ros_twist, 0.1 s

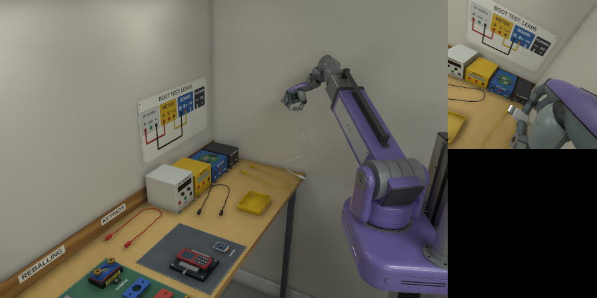R 292 -508 362, 12 18 -98, 83 -56 0, 0, tips 18 35 104, 19 61 104, 7 32 70, -8 28 64, -17 31 56. Base. Camera 442 953 845, 8 -91 -41, -100 -9 0

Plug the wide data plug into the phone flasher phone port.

twist: {linear: {x: 0.000, y: 0.000, z: 0.000}, angular: {x: 0.00, y: 0.00, z: 0.00}}
gripper: {position: 0.000}
thumb: {thumb_x: 0.000, thumb_y: 0.000, thumb_z: 0.000}
index: {index_x: 0.000, index_y: 0.000, index_z: 0.000}
middle: {middle_x: 0.000, middle_y: 0.000, middle_z: 0.000}
ring: {ring_x: 0.000, ring_y: 0.000, ring_z: 0.000}
little: {little_x: 0.000, little_y: 0.000, little_z: 0.000}
cmd_vel: {linear: {x: 0.000, y: 0.000}, angular: {z: 0.00}}
